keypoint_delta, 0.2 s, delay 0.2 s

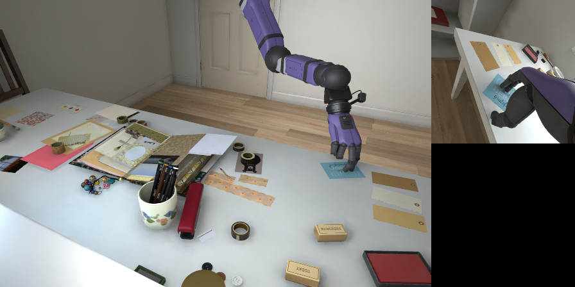R 365 494 711, -1 100 5, 14 5 -99, 56, tips 15 13 122, 23 83 123, 6 84 123, -8 31 78, -18 32 70. Base. Camera 511, 0 52 85, 100 1 0

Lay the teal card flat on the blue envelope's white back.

R509502544500500497499500506t501500500i500500500m501499500r500501500l500500500
